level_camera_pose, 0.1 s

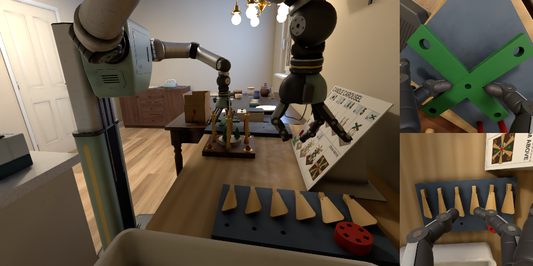R 219 168 453, 3 99 14, 97 0 -22, 21, tips 0 -20 145, 23 100 132, 0 19 147, -23 99 132. L 126 318 1143, 0 100 0, 88 0 47, 43, tips 0 34 130, 23 -88 141, 0 -27 130, -23 -86 141. Base. Camera 371, -2 32 95, 100 5 0
R555542363503599514597500478021t500500500i500500500m500500500r500500500 L532579536500600500588500547043t500500500i500500500m500500500r500500500 B500500500

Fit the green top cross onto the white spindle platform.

R555542363503599515597500478021i500503497r500504496 L527571528500600500588500548028t500494498i500502501m500507498r500505503
